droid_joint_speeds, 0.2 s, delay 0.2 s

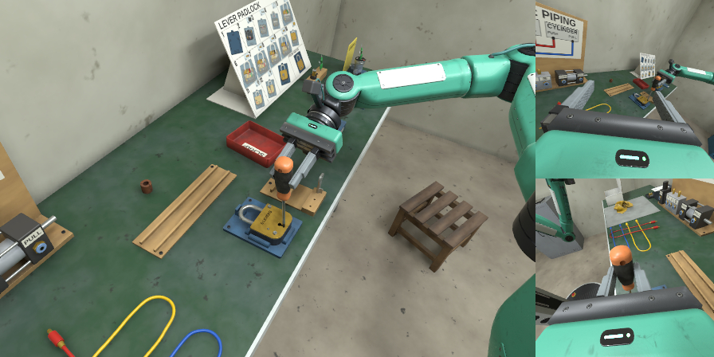R joints 85 100 -95 118 151 -49 103, 450 -375 205, 35 84 -42, 92 -40 -5, 32. L joints 26 16 -7 133 -109 69 -6, 506 68 316, 42 -90 -7, -89 -43 15, 110. Torso joints 590. Base. Camera 410 115 675, 10 -71 -70, -98 -21 7

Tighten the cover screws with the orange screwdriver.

[-0.01, -0.28, 0.04, -0.33, 0.09, -0.60, -0.28, 1.00, 0.00, 0.00, 0.00, 0.00, 0.00, 0.00, 0.00, 0.00, 0.000, 0.000, 0.000, 0.00]
